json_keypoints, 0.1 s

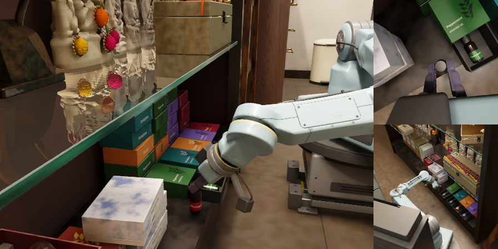R 647 190 71, 37 -52 -77, -82 -58 0, 20. Base. Camera 875 783 417, -31 -90 -31, -94 33 0
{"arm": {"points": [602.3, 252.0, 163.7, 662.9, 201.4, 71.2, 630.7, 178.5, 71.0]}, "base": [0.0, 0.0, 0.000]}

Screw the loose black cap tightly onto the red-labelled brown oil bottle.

{"arm": {"points": [587.5, 243.5, 158.7, 650.9, 197.9, 67.0, 637.2, 183.3, 67.0]}, "base": [-0.2, 0.0, 0.000]}
